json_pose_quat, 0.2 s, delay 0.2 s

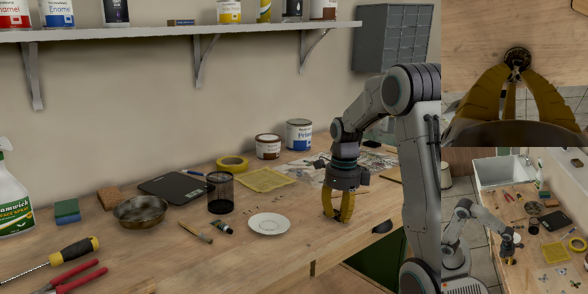R 387 -171 9, 1 0 -100, 18 -98 1, 23. Camera -130 576 505, 78 -54 -32, -58 -81 -3
{"arm": {"position": [0.387, -0.171, 0.009], "rotation": [0.002, 0.996, 0.089, 0.004], "gripper": 0.023}}

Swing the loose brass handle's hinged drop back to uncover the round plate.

{"arm": {"position": [0.350, -0.159, 0.006], "rotation": [-0.002, 0.999, 0.040, 0.002], "gripper": 0.020}}
